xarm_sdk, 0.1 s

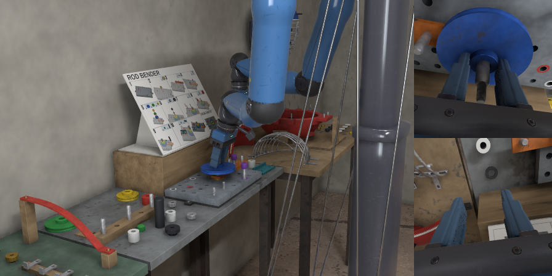R 502 -289 181, 0 0 -100, -10 99 0, 48. L 429 -29 88, 28 3 -96, -11 99 0, 35. Base. Camera -472 1233 546, 58 -78 -23, -80 -59 -2
right.set_servo_cartesian([502.0, -288.7, 181.3, -179.8, 0.1, -174.0])
right.set_gripper_position(435)
left.set_servo_cartesian([429.2, -28.5, 87.8, 180.0, 16.3, -173.9])
left.set_gripper_position(321)
base.move(0.0, 0.0, 0.0)

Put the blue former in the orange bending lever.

right.set_servo_cartesian([502.0, -288.4, 181.4, -179.8, 0.1, -174.0])
left.set_servo_cartesian([429.6, -28.7, 73.9, 180.1, 16.3, -173.9])
left.set_gripper_position(1)
base.move(0.2, -0.1, 0.0)
